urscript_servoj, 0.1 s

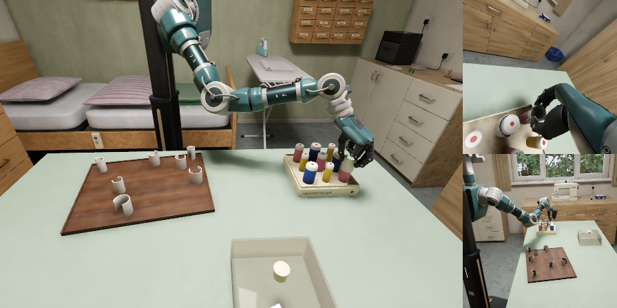R joints 39 26 -10 69 11 -73 26, 684 -358 114, 0 0 -100, 90 -45 0, 28, tips 15 26 124, 24 69 126, 6 69 125, -10 43 56, -22 42 51. Torso joints 764. Base. Camera 473 -997 487, -19 82 -54, 97 24 3
servoj([0.6833, 0.4498, -0.1728, 1.2125, 0.1958, -1.2733, 0.4544])
rq_move(182)
set_thumb([0.015, 0.026, 0.124])
set_index([0.024, 0.069, 0.126])
set_middle([0.006, 0.069, 0.125])
set_ring([-0.010, 0.043, 0.056])
set_little([-0.022, 0.042, 0.051])
set_torso([0.764])
set_base([0.000, 0.000, 0.0000])

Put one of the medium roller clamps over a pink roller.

servoj([0.6631, 0.4399, -0.1747, 1.1751, 0.1859, -1.2173, 0.4595])
rq_move(222)
set_thumb([0.016, 0.036, 0.122])
set_index([0.023, 0.063, 0.124])
set_middle([0.006, 0.066, 0.124])
set_ring([-0.011, 0.043, 0.056])
set_little([-0.021, 0.041, 0.051])
